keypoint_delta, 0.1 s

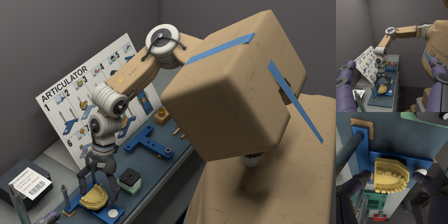R -197 1002 718, -15 93 -32, 90 0 -44, 74, tips 0 -46 146, 0 45 147. L -243 562 394, 44 7 90, 90 2 -44, 126, tips 0 75 146, 0 -74 147. Base. Camera 1065, 0 68 73, 100 -1 0

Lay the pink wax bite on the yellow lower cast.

R501486500503501497495501501t500500500i500500500 L500500500500500500500500500
